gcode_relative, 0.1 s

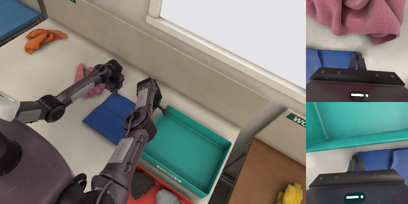R 624 -76 835, 0 1 -100, -100 4 0, 5. L 636 170 835, 0 1 -100, 100 -4 0, 5. Base. Camera 72 -309 1872, 51 21 -83, 54 -84 12

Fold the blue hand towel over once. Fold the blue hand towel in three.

T1 G91 G1 X0.0 Y0.1 Z3.9 A0.0 B-0.4 C0.0 S0.0
T2 G91 G1 X0.0 Y0.2 Z3.9 A-0.3 B-0.5 C-0.1 S0.0
